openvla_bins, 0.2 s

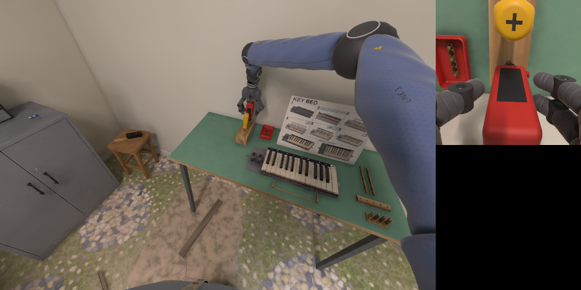R 199 -208 1010, 8 60 79, -91 -28 31, 57, tips 0 -40 177, 15 39 178, -15 39 178. Base. Camera 704, -1 -73 -69

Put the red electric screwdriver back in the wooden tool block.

128 127 126 128 128 128 96 128 128 128 128 128 128 128 128 128 128 128 128
